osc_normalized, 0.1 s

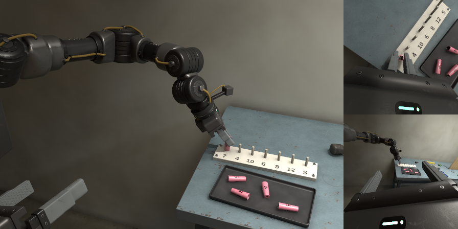R 433 -64 331, 17 98 -7, 91 -13 39, 110. L 568 553 49, 52 24 -82, 42 -91 0, 15. Camera 745 -395 703, -30 80 -51, 94 35 -1

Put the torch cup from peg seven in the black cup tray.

[0.000, 0.000, 0.000, 0.000, 0.000, 0.000, -1.00, 0.000, 0.000, 0.050, 0.000, 0.000, 0.000, 0.80]
